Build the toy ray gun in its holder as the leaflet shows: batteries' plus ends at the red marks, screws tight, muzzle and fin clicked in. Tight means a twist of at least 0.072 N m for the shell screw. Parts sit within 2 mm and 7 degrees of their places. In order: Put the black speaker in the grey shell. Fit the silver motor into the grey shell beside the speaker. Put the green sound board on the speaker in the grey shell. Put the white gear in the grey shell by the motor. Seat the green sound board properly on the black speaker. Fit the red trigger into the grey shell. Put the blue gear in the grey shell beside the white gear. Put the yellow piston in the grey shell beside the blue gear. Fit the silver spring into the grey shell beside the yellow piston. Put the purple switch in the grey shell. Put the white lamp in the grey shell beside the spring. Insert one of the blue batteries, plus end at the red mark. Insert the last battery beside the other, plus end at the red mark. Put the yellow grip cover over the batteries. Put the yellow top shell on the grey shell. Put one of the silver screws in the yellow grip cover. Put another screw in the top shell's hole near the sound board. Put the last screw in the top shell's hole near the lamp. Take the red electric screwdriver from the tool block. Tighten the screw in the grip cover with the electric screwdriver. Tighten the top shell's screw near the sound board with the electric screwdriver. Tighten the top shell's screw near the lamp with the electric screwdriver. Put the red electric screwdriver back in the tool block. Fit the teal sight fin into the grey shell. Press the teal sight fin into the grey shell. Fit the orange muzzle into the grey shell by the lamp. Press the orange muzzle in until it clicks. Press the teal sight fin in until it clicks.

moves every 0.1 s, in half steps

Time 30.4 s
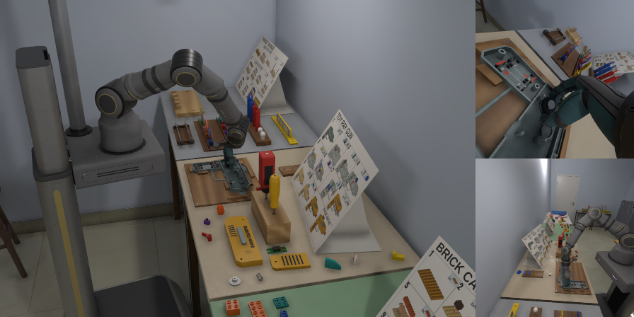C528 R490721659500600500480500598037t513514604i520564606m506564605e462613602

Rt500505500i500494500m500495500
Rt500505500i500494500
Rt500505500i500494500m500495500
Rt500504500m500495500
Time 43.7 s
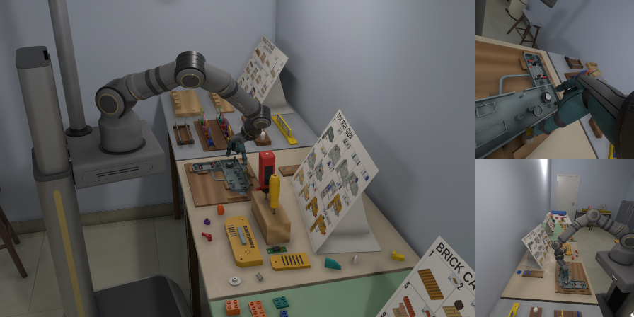C528 R497712652500600500434500575054t513494604i515586605m505535565e464615606

hold
hold
Rt500499500i500503499
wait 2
R502500492509512489500t500508502i500497501
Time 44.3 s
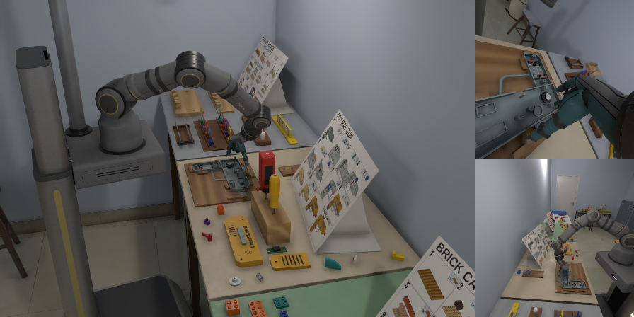C528 R497712652500600500434500575060t513489603i513587604m506537563e464615606

R505500482520524479500t500514502i500491501
R508500476529534471500t500516501i500488501
R508500473531536467500i500490500
R508500473530538465500t500509499i500491499
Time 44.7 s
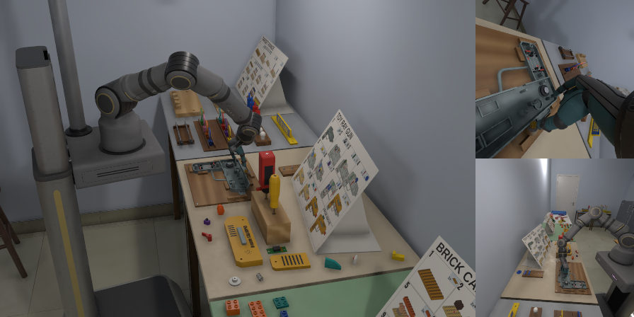C528 R499712649517598514449497586037t513506605i513574606m506537563e459613595

R507502474529538464500t500510500i500490500
R507502474525540462500t500513500i500489500
R506502477524538460500t500501500i500497500
R506504477520536462500t500504499i500496499m500500499
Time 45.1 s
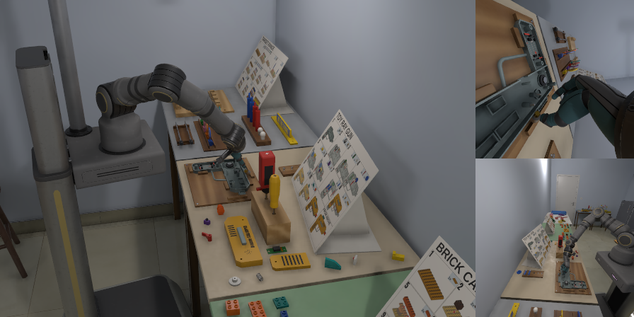C528 R501713645539590520466494594022t513516605i513564606m506537563e450616578

R507504481518532466500t500499500i500497500e430588400
R505502487513522477500t500503500i500495500e445572429
Rt500504500i500496500e466544460
Rt500501500i500498500
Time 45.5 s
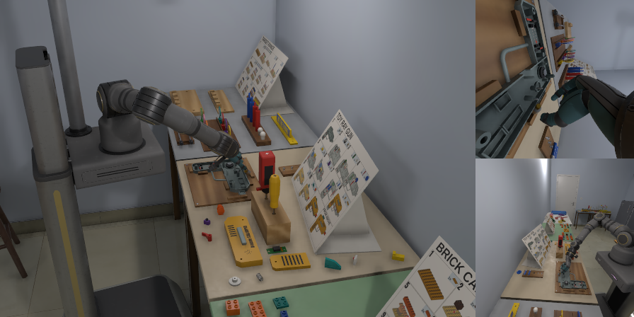C528 R502713642555581521478490597019t513516604i513561605m506537562e441627565

R503500501502502499500t500506499i500495499
Rt500499500i500499500
Rt500504499i500496499
R507510503501500497500t500499500i500501500
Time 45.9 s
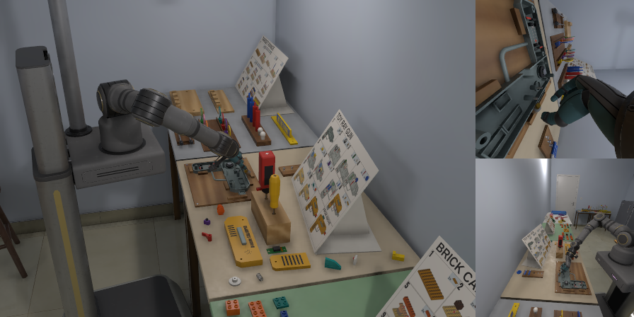C528 R502713642556580521479490597015t513520604i513557605m506537562e440628564

R519530507499500496500t500504500i500496500
R526544509501500494500t501507499i501493499m500500497
R520548508t500500501i500502501m500500501e513556501
R511538505e507546500
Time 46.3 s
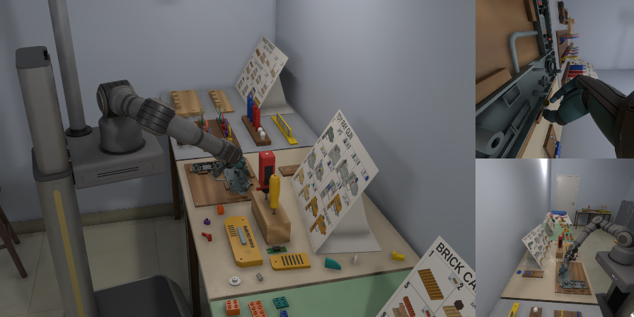C528 R506719644558579521479490597010t513523604i513555605m506536561e443635565

R504522502i499506501m500500502e501524497
Re499512498
Rt500499500
Rt500507500i500494500
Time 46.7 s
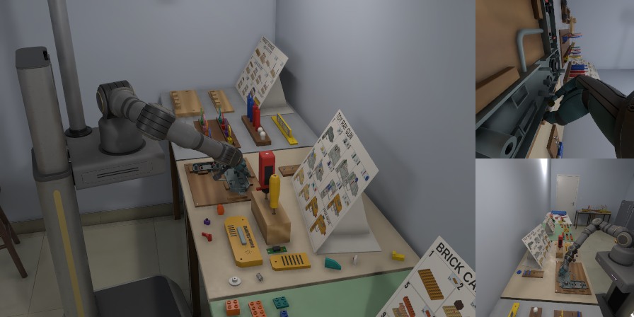C528 R506721644558579521479490597015t512520605i513559606m506536562e443638564

Rt501506500
Ri500494500
Rt500506500i500493500
Rt501504499i501496499
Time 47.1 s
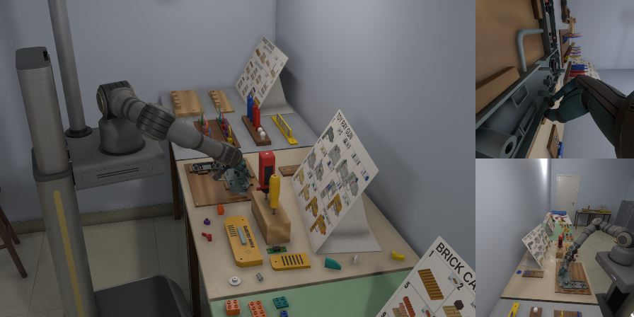C528 R506721644558579521479490597008t512525605i512554606m506536562e442638564

Rt501508497i502492497m500500498
Rt501511496i502490496m500500497
hold
R500492500i501490497m500500497
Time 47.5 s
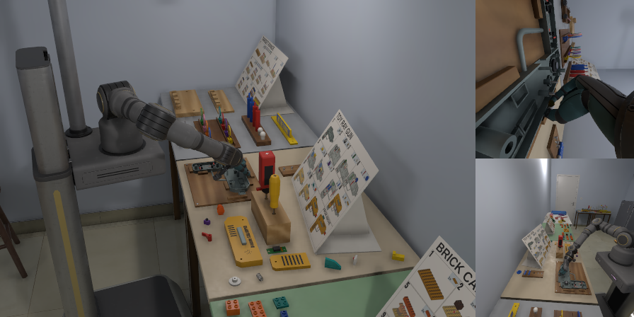C528 R506721644558579521479490597006t513526604i513553605m506537560e443638564

R500478500m500500497
R500464500
R500458500
R501464502t501509498i501491498m500500497
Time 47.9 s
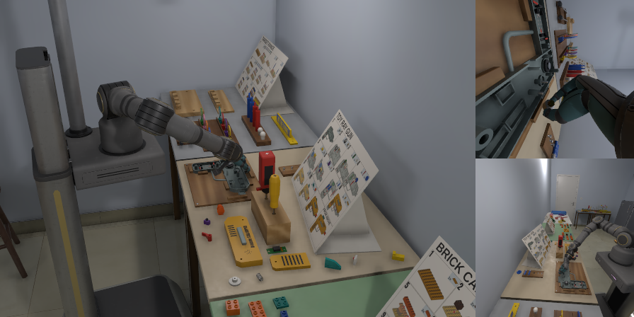C528 R506716644558579521479490597006t513526604i513553605m506537557e442634564

R501478502t501506499i501494499
Rt501505499i501495499
Rm499500500
Rm500500501
Rm500500502
R500498500499498503500
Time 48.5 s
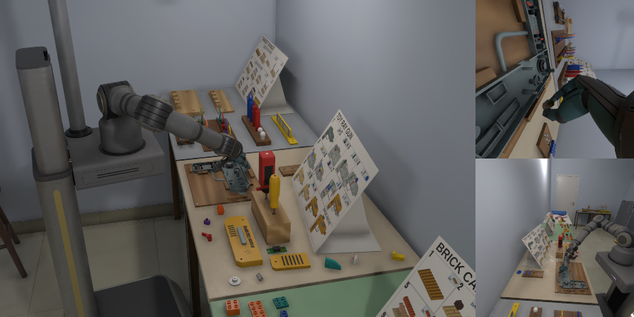C528 R506714644558579521479490597007t513525605i513553606m506537556e441632564

R496496505496494515500
R492492510490490528500
R490492517486486541500
R489494519484484547500
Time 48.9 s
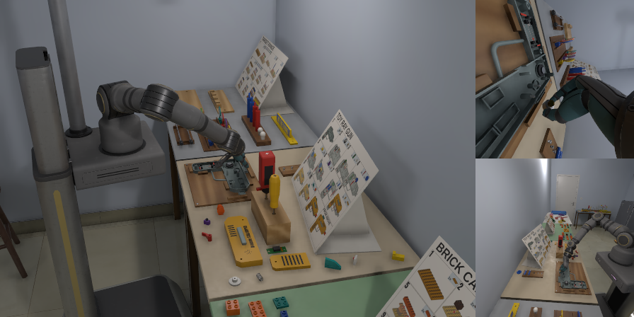C528 R504713645546586520475491596007t513525605i513553606m506537557e446625570

R487494521481482551500
R488494522480482552500
R487494523480482552500
R487496523479482551500t500507498i501493498
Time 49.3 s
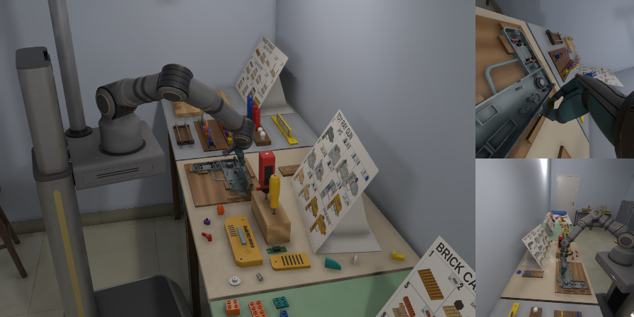C528 R501713649517598514468492594007t513525605i513553606m506537557e456617585

R486496522478482549500m500500499
R486498519480484545500
R492500513485488532500
hold
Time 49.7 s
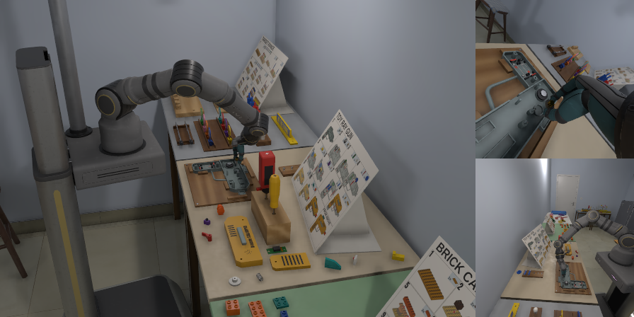C528 R498713652490599503461493592007t513525604i513553606m506537556e463619597

hold
hold
hold
R501516502499500503500
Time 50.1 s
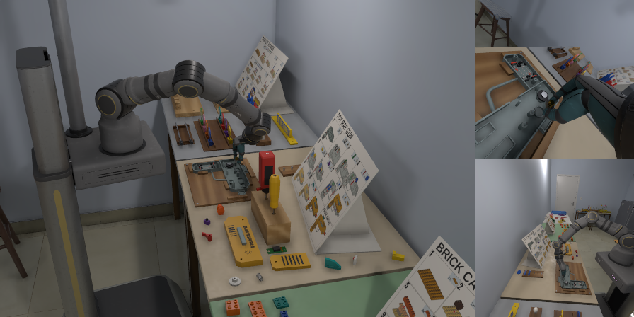C528 R498713652488599502460493591007t513525604i513553606m506537556e463620598

R501530502499500506500
R501538502
R501534502
R500528500
